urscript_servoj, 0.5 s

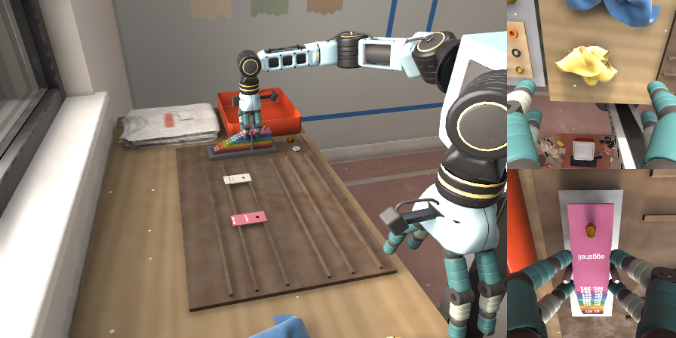R joints 52 75 -55 72 82 -85 -94, 452 -555 885, 0 0 -100, 3 100 0, 36, tips 19 -26 131, 19 26 131, -19 26 131, -19 -27 131. L joints 98 64 -79 114 -79 106 -38, 418 259 1072, 0 0 -100, 0 -100 0, 112, tips 19 66 131, 19 -66 131, -19 -66 131, -19 66 131. Torso joints 690. Base. Camera 704 509 1434, -20 -82 -54, -97 25 -1
servoj([0.9136, 1.3171, -0.9663, 1.2538, 1.4371, -1.4848, -1.6460]) # right
rq_move(172) # right
set_thumb([0.019, -0.026, 0.131]) # right
set_index([0.019, 0.026, 0.131]) # right
set_middle([-0.019, 0.026, 0.131]) # right
set_ring([-0.019, -0.027, 0.131]) # right
servoj([1.7152, 1.1160, -1.3704, 1.9816, -1.3751, 1.8457, -0.6707]) # left
rq_move(0) # left
set_thumb([0.019, 0.066, 0.131]) # left
set_index([0.019, -0.066, 0.131]) # left
set_middle([-0.019, -0.066, 0.131]) # left
set_ring([-0.019, 0.066, 0.131]) # left
set_torso([0.690])
set_base([0.000, 0.000, 0.0000])

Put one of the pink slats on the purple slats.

servoj([0.9220, 1.3233, -0.9615, 1.2613, 1.4382, -1.4992, -1.6446]) # right
rq_move(157) # right
set_thumb([0.019, -0.029, 0.130]) # right
set_index([0.019, 0.030, 0.131]) # right
set_middle([-0.019, 0.030, 0.131]) # right
set_ring([-0.019, -0.031, 0.131]) # right
servoj([1.7156, 1.1166, -1.3701, 1.9825, -1.3746, 1.8459, -0.6703]) # left
set_base([0.000, 0.000, -0.0001])
